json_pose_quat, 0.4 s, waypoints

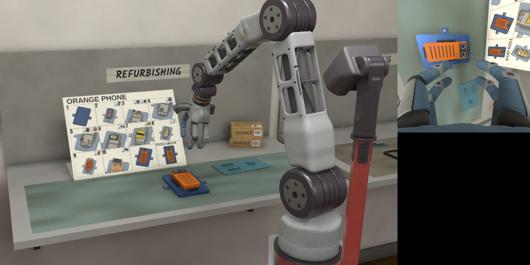R 682 -395 159, 23 -25 -94, 47 -81 34, 50, tips 18 -33 147, 18 33 146, -18 33 146, -18 -33 146. Base. Camera 437 1169 661, 14 -95 -29, -99 -14 1
{"arm": {"position": [0.682, -0.395, 0.159], "rotation": [0.155, 0.949, 0.263, 0.079], "gripper": 0.050, "thumb": [0.018, -0.033, 0.147], "index": [0.018, 0.033, 0.146], "middle": [-0.018, 0.033, 0.146], "ring": [-0.018, -0.033, 0.146]}, "base": [0.000, 0.000, 0.000]}

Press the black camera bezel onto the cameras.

{"done": true}
